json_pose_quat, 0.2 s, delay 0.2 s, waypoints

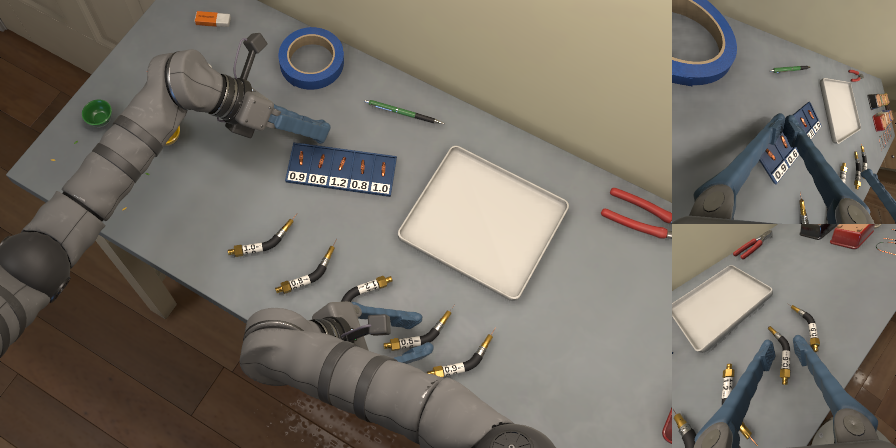R 545 -121 42, 59 -50 -64, -65 -76 0, 30. L 759 180 42, 44 -63 -64, -32 -78 54, 0. Camera 233 -225 1177, 32 24 -92, 53 -85 -3
{"right": {"position": [0.545, -0.121, 0.042], "rotation": [0.146, 0.850, -0.312, 0.398], "gripper": 0.030}, "left": {"position": [0.759, 0.180, 0.042], "rotation": [0.325, 0.902, -0.081, 0.271], "gripper": 0.000}}

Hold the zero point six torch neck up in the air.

{"right": {"position": [0.549, -0.124, 0.036], "rotation": [0.145, 0.850, -0.312, 0.398]}, "left": {"position": [0.758, 0.180, 0.042]}}
